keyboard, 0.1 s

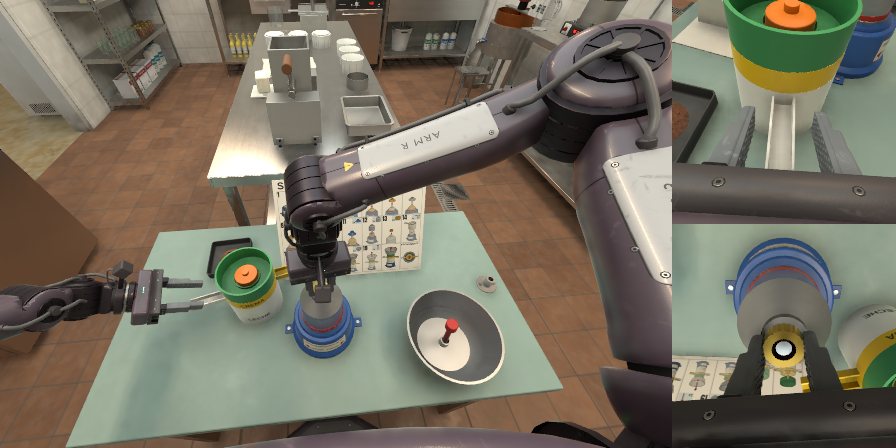R -31 507 266, 0 100 0, -97 0 -23, 31. L -329 590 291, 82 50 29, 34 0 -94, 48. Base. Camera 718, 0 75 66, 100 0 0

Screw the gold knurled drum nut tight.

R> d1 e12 x10
